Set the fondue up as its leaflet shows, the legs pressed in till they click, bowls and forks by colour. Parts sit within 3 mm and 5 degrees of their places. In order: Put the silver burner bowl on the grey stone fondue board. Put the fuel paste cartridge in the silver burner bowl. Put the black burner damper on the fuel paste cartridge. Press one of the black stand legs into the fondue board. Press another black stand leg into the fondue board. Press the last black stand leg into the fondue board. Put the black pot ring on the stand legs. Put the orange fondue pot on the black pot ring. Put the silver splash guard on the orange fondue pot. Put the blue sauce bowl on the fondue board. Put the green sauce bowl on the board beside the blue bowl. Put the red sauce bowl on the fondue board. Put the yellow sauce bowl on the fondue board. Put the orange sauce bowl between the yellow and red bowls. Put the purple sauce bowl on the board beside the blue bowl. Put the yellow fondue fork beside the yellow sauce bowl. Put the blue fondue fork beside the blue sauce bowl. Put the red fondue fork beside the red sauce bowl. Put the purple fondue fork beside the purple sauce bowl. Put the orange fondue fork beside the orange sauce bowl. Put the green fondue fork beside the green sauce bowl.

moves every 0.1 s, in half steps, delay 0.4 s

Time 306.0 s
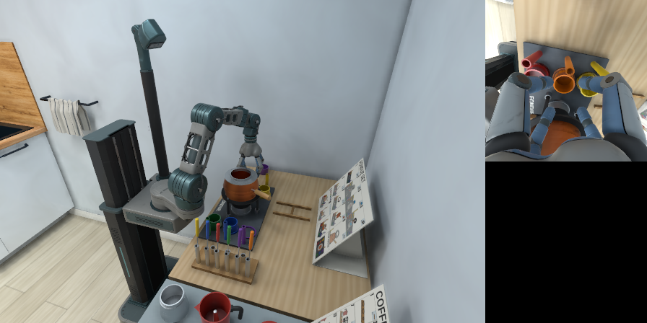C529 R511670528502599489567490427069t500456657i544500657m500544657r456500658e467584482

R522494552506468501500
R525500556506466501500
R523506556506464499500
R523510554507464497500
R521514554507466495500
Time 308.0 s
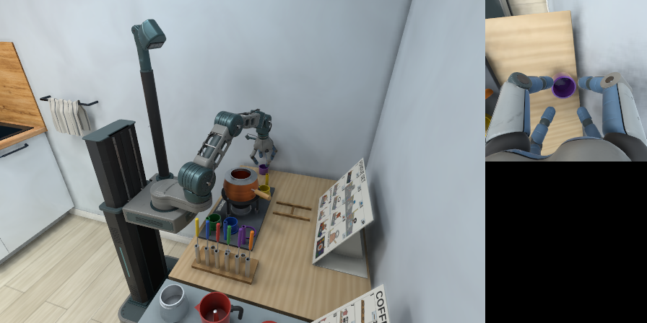C529 R530684577508598518593486535069t500456657i544500657m500544657r456500658e486602507

R500542498
R500548500
R500540500
R498524498
hold
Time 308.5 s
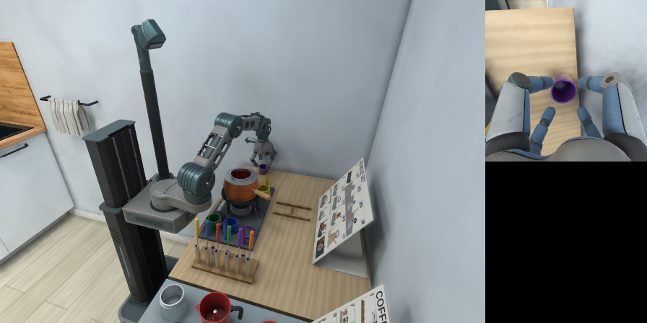C529 R530690577508598519592485535069t500456657i544500657m500544657r456500658e486604508

hold
Rt500505500i496500500m500495500r505500500
hold
Rm500495500r505500500
Rt500504500i496500500m500495500r505500500
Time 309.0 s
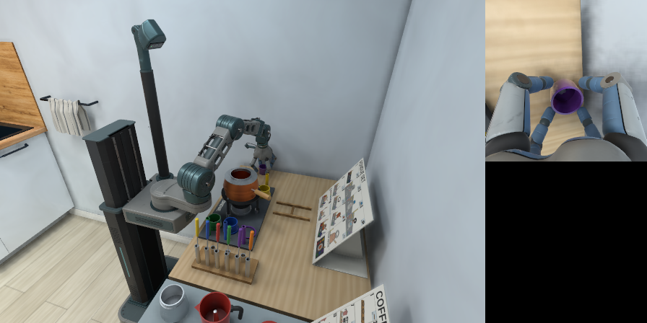C529 R530695577508598519592485535069t500456657i544500657m500544657r456500658e487606509

Rt500504500i496500500m500495500r505500500
Rt500504500m500495500r505500500
Rt500499500i500500501m500501500r502500500
Rt500503499i495500499m500494498r506500498
Rt500507498i489500497m500488496r512500496
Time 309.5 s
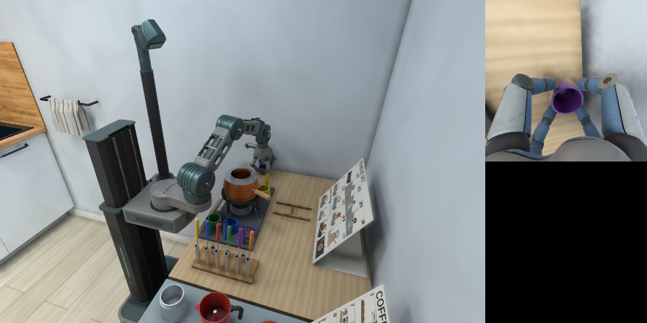C529 R530695577508598519592485535055t500463657i538500657m500537658r464500658e487606509

Rt500511496i484500494m500483494r516500494
Rt500510497i485500495
Rm500485495
hold
hold
R499482494
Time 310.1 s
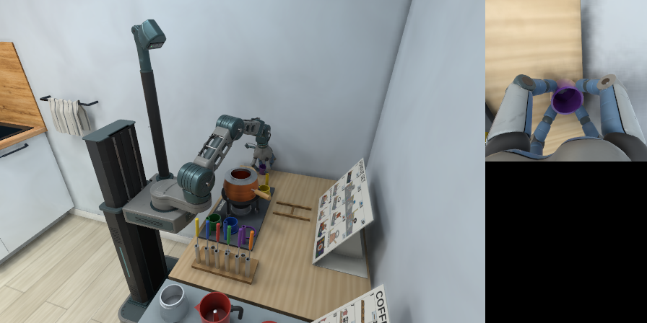C529 R530696577508598519592485535052t500465657i536500657m500536657r465500657e487606509

R498462483
R495448466500498500500
R492442451500496500500
R489432438500496502500
R487424430500496502500
R485424425498496502500
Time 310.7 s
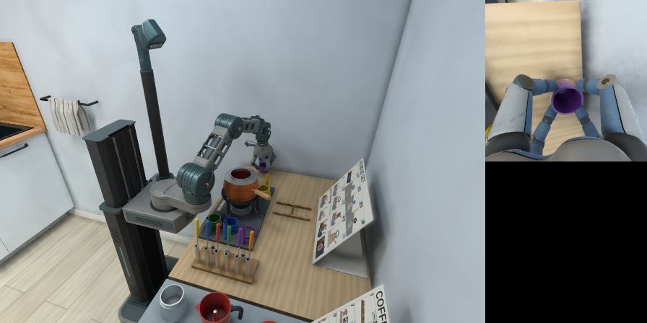C529 R530689573509598519592485536052t500465657i536500657m500536657r465500657e485602505

R484426423496496501500
R482428424485496505500
R482430424474496509500
R481434426473496511500
R480440424477496511500
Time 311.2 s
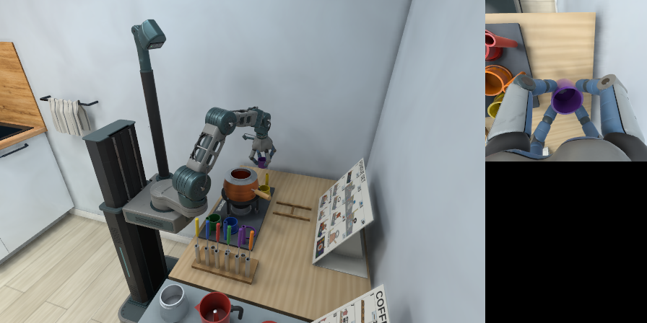C529 R526670554508598519591485539052t500465657i536500657m500536657r465500657e477590487

R475442417
R472444412495496503500
R469450407498496502500
R467456407498496502500
R465462406498496502500
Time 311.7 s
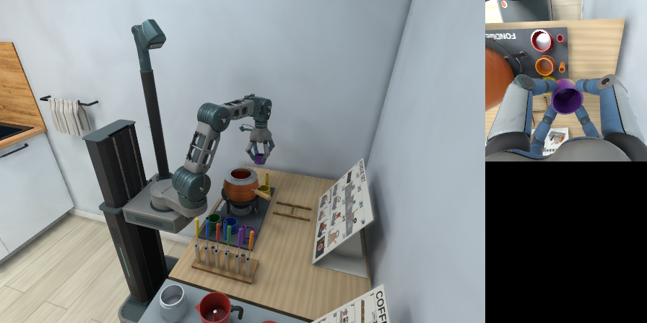C529 R521652533501600501590499544052t500465657i536500657m500536657r465500657e472583479

R461466404498496502500
R460472401500496502500
R458480401500496502500
R456486400498496502500
R456492402498496500500
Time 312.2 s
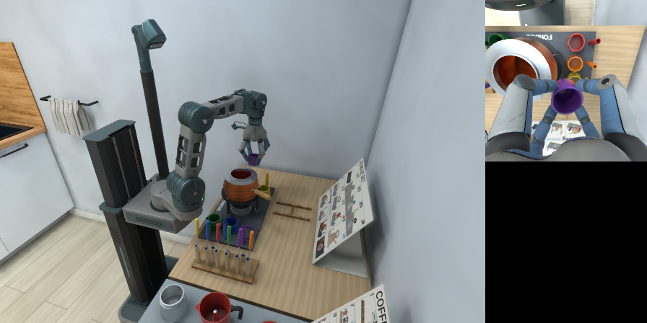C529 R512641508501600500588499547052t500465657i536500657m500536657r465500657e457577460

R455502406500496500500
R454508408500496502500
R459512417
R466518429498498502500
R474524439
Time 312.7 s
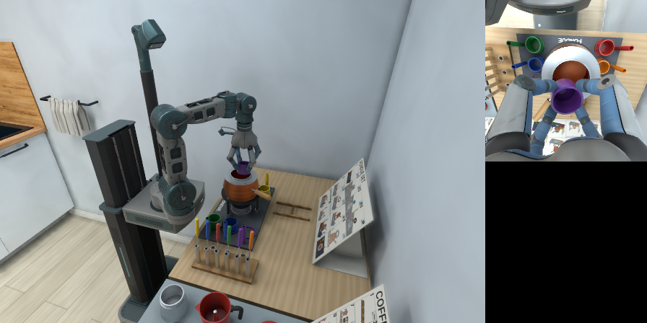C529 R500638481501600501586499551052t500465657i536500657m500536657r465500657e437576445

R483530447500498500500
R491536455500498500500
R498544461500496500500
R506556462
R513564466502498500500
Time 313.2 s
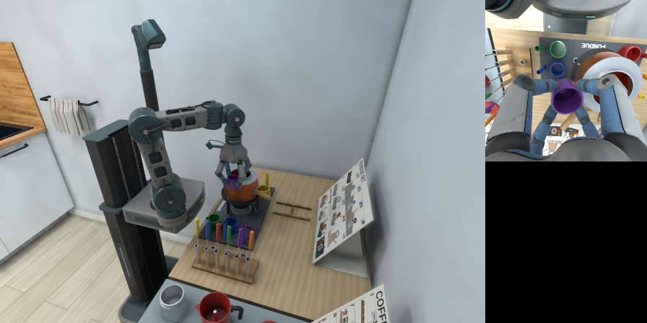C529 R491644462500600500585500553052t500465657i536500657m500536657r465500657e423577439

R520568472513498497500
R525572479524498495500
R530576484526496493500
R537580488524496495500e561510481
R542582495513498497500
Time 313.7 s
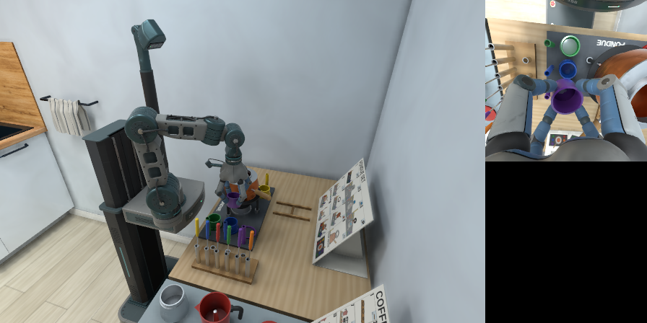C529 R494660453500600505583497555052t500465657i536500657m500536657r465500657e424576441

R539578498505498497500
R534566503
R522550503
R508526500
hold
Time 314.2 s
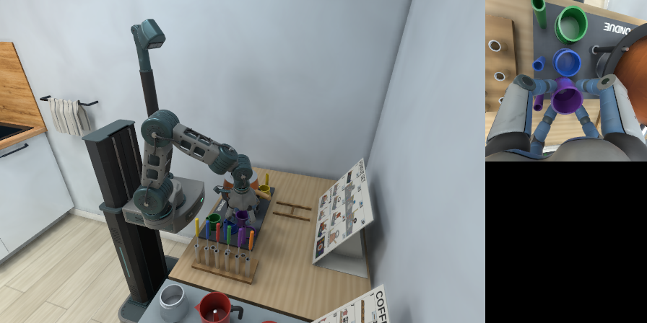C529 R503681451503598521582486556052t500465657i536500657m500536657r465500657e442579438

hold
hold
R502500500
R502504500
R502508500
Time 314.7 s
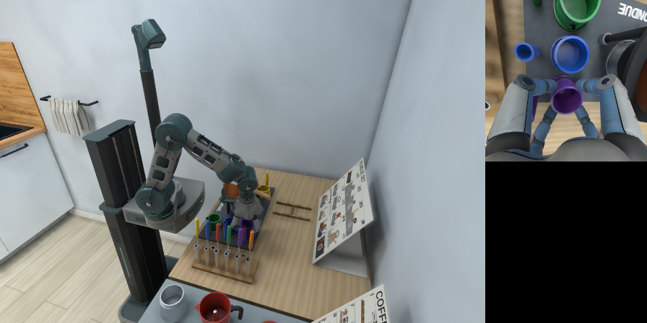C529 R506688451503598520581485556052t500465657i536500657m500536657r465500657e447581438

R500508500
R500508500
R500510500
R500510502
R500510502
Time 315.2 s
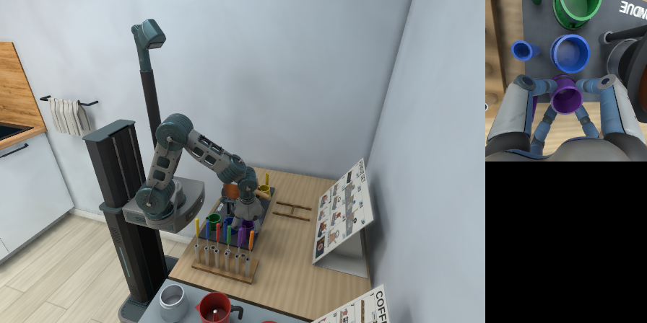C529 R506690451503598520581485556052t500465657i536500657m500536657r465500657e448581438

R498508500
hold
R500502498
hold
R500500500
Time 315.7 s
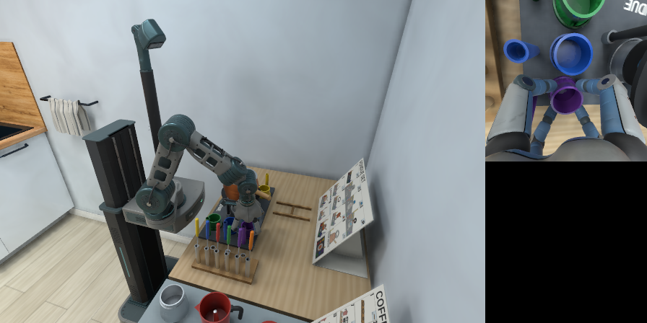C529 R506692451503598520581485556052t500465657i537500657m500536657r466500657e450582438

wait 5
Rt500507498i487500496m501488497r512500496
Rt500503499i495500498m500495498r505500498
Rt500499500i501500500m500501500r499500500
Rt500497500i503500500m500503500r497500500
Rt500495500i504500500m500504500r496500500
Rr496500500
R500498500r496500500
Rm500502500r497500500
Rt500499500i501500500
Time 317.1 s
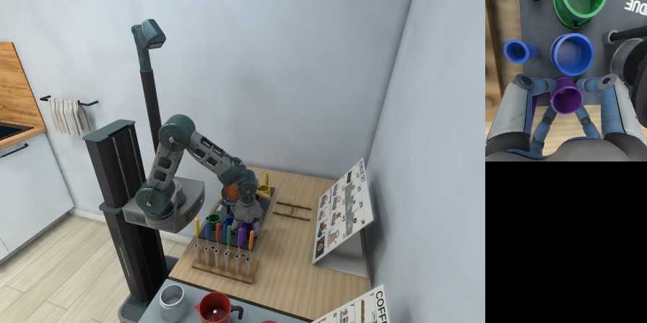C529 R506692451503598520581485556058t500461657i540500657m500539657r463500657e450582438

Rr498500500
hold
Rm500501500
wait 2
R500482500
R500460498t500502500i497500500m500497500r503500500
R500450492500510502500t500511500i489500500m500489500r512500500
R499454485499520506500m500489500
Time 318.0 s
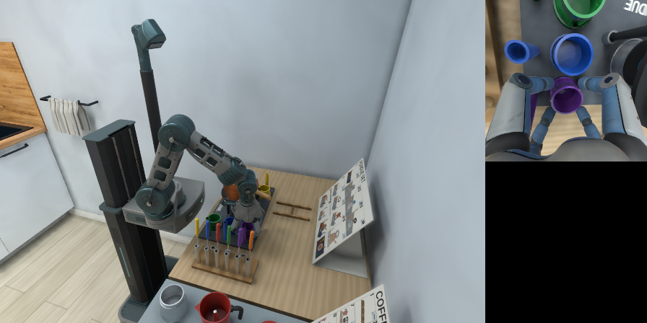C529 R506692451504598520581485556065t500458657i542500657m500542657r457500657e450582438

R500454482498528508500t500511500i489500500m500489500r512500500
R499450477496534507500t500511500i489500500m500489500r512500500
R499448477496536507500t500503500i498500500m500497500r502500500
R499448475496534507500t500503499i494500498m500494498r506500498
R497450477492534507500t500504500i496500500m500495500r505500500
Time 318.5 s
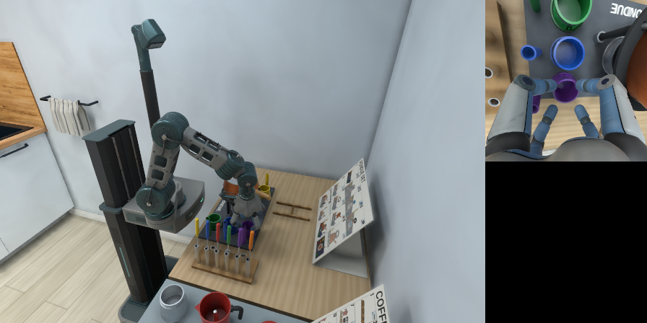C529 R506681449503598519587488548046t500468657i533500657m500533657r467500657e443579438

R495452476486532507500t500503501i497500501m500496501r504500501
R492454478484532507500t500503501i498500501r503500501
R492456480484532507500t500501499i498500499m500498499r502500499
R484458478487532505500t500506497i491500496m500491496r509500496
R478460477489532504500t500501500i498500500m500499500r501500500
